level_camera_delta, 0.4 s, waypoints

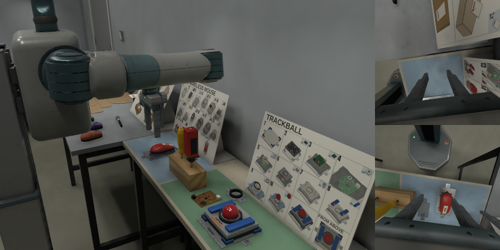R -163 515 1276, 0 100 0, -45 0 89, 90. L -179 585 1510, 0 100 0, 89 0 45, 60. Base. Camera 656, -1 36 93, 100 3 0

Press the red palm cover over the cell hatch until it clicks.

done
